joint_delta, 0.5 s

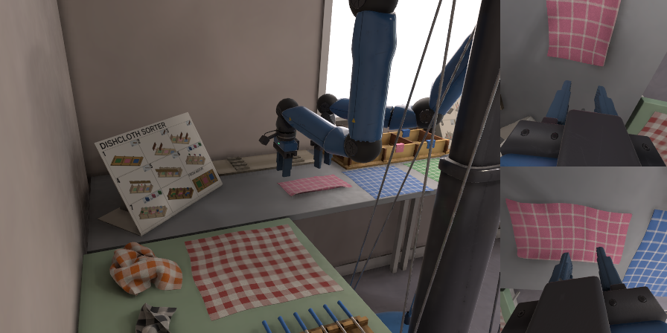R joints -47 18 77 -3 -95 29, 412 122 91, 4 -2 -100, 29 -96 3, 41. L joints 15 -9 111 2 -98 -105, 386 292 95, 8 -1 -100, -100 0 -8, 40. Torso joints 787. Base. Camera -774 823 629, 87 -31 -38, -33 -94 0

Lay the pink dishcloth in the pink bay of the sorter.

R506526461522504643503 L520541474487446478500 B500500500
